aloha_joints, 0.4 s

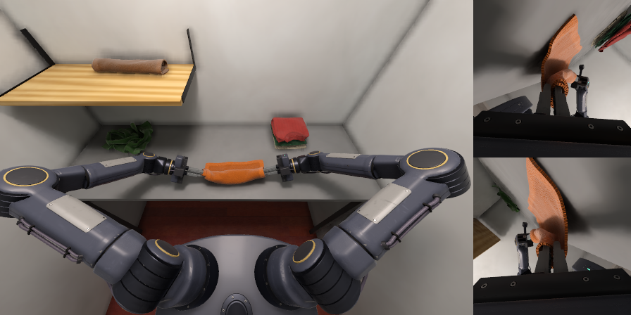R joints 45 48 32 105 27 52 -3, 434 -121 862, 0 93 -38, -59 -30 -75, 4. L joints 56 51 42 103 16 55 8, 426 157 862, 0 -93 -38, 64 -29 71, 5. Torso joints 461. Base. Head 0 52. Camera 48 0 1468, 61 0 -79, 0 -100 0
[0.977, 0.886, 0.738, 1.802, 0.271, 0.960, 0.144, 0.04, 0.782, 0.844, 0.567, 1.827, 0.478, 0.910, -0.054, 0.04, 0.461, 0.000, 0.000, 0.000, 0.000, 0.908]

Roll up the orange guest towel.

[0.884, 0.832, 0.598, 1.797, 0.401, 0.999, 0.550, 0.00, 0.692, 0.807, 0.440, 1.825, 0.586, 0.956, 0.363, 0.00, 0.461, 0.000, 0.000, 0.000, 0.002, 0.906]
